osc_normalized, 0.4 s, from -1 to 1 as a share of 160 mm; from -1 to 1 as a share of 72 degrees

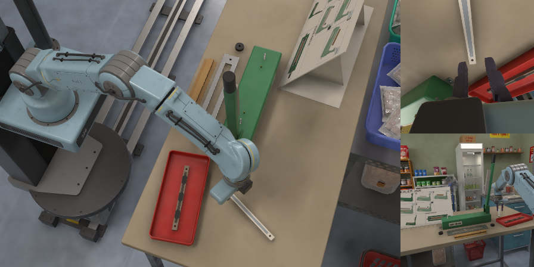R 708 -120 57, 0 0 -100, -43 -90 0, 26. Base. Camera 823 -599 1329, -18 42 -89, 94 34 -3

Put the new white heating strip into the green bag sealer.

[0.016, -0.003, -0.013, 0.003, -0.001, -0.010, 0.28, 0.000, 0.000, 0.000]
